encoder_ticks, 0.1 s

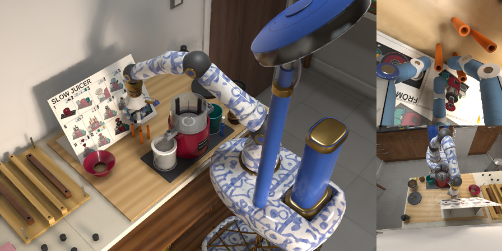R joints -23 46 -8 80 8 55 -78, 586 171 90, 0 1 -100, -1 100 1, 28, tips 0 -22 147, 19 11 146, -19 11 146. Torso joints 590. Base. Camera -516 971 1433, 49 -50 -72, -71 -71 0
1789,2572,1957,2954,2136,2671,1163,28,0,-22,147,19,11,146,-19,11,146,590,0,0,2048

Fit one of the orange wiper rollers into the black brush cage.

1789,2571,1957,2954,2135,2670,1163,27,0,-19,147,17,10,147,-19,11,147,590,0,0,2048
